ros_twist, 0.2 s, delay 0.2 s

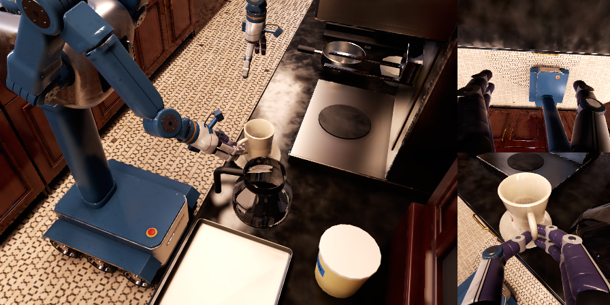R 620 -124 80, 59 52 -62, 69 -72 6, 1, tips 0 -10 144, 12 9 147, -12 8 146. L 547 225 126, 0 0 -100, 0 -100 0, 126, tips 0 75 145, 12 -74 147, -12 -74 147. Camera 850 -777 785, -25 65 -72, 93 37 1

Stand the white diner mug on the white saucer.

right_twist: {linear: {x: -0.007, y: 0.003, z: -0.025}, angular: {x: 0.03, y: 0.05, z: 0.00}}
right_gripper: {position: 0.000}
right_thumb: {thumb_x: 0.000, thumb_y: 0.000, thumb_z: 0.000}
right_index: {index_x: 0.000, index_y: 0.000, index_z: 0.000}
right_middle: {middle_x: 0.000, middle_y: 0.000, middle_z: 0.000}
left_twist: {linear: {x: 0.000, y: 0.000, z: 0.000}, angular: {x: 0.00, y: 0.00, z: 0.00}}
left_gripper: {position: 0.126}
left_thumb: {thumb_x: 0.000, thumb_y: 0.000, thumb_z: 0.000}
left_index: {index_x: 0.000, index_y: 0.000, index_z: 0.000}
left_middle: {middle_x: 0.000, middle_y: 0.000, middle_z: 0.000}
